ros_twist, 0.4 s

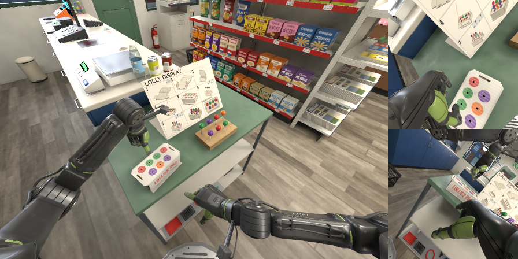R 284 -15 796, 14 20 -97, 58 78 25, 52, tips 45 12 125, 16 112 121, 6 45 85, -11 42 84, -27 43 83. L 465 196 884, -33 -16 -93, -82 -44 36, 28, tips 16 -17 107, 16 -77 108, 6 -44 74, -10 -41 66, -22 -39 59. Base. Camera 103 2 1381, 69 2 -72, 2 -100 0

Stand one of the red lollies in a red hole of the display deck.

right_twist: {linear: {x: 0.015, y: -0.005, z: 0.016}, angular: {x: 0.00, y: 0.00, z: -0.02}}
right_gripper: {position: 0.062}
right_thumb: {thumb_x: -0.017, thumb_y: 0.027, thumb_z: 0.002}
right_index: {index_x: -0.002, index_y: -0.021, index_z: 0.004}
right_middle: {middle_x: 0.000, middle_y: -0.001, middle_z: -0.009}
right_ring: {ring_x: -0.001, ring_y: 0.001, ring_z: -0.007}
right_little: {little_x: 0.003, little_y: -0.001, little_z: -0.012}
left_twist: {linear: {x: 0.000, y: 0.012, z: 0.005}, angular: {x: 0.00, y: -0.04, z: -0.04}}
left_gripper: {position: 0.028}
left_thumb: {thumb_x: 0.000, thumb_y: 0.000, thumb_z: 0.000}
left_index: {index_x: 0.000, index_y: 0.000, index_z: 0.000}
left_middle: {middle_x: 0.000, middle_y: 0.000, middle_z: 0.000}
left_ring: {ring_x: 0.000, ring_y: 0.000, ring_z: 0.000}
left_little: {little_x: 0.000, little_y: 0.000, little_z: 0.000}
cmd_vel: {linear: {x: 0.000, y: 0.000}, angular: {z: 0.000}}
